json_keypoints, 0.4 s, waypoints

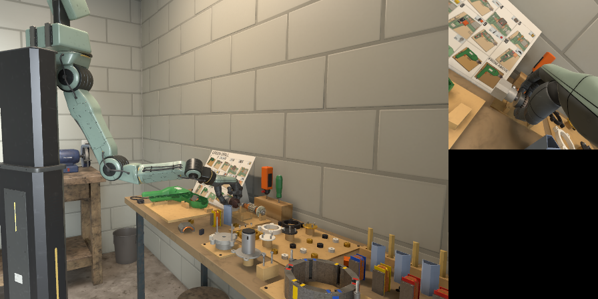R 441 -567 74, 33 -20 -92, 80 -46 39, 36, tips 19 28 148, 30 83 150, 8 84 149, -13 51 68. Base. Camera -816 -1155 431, 89 44 -9, 45 -89 1
{"arm": {"points": [400.4, -543.1, 184.3, 418.1, -553.7, 62.8, 463.0, -579.6, 84.6], "thumb": [19.2, 27.7, 148.4], "index": [30.2, 82.6, 149.6], "middle": [7.7, 83.5, 148.8], "ring": [-13.4, 51.4, 67.5]}, "base": [0.0, 0.0, 0.000]}

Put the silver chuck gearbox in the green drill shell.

{"arm": {"points": [401.6, -435.2, 207.4, 425.7, -448.7, 88.8, 458.6, -467.7, 104.9], "thumb": [22.5, 59.3, 138.8], "index": [28.6, 67.2, 145.4], "middle": [7.3, 71.1, 144.8], "ring": [-13.4, 50.6, 68.0]}}
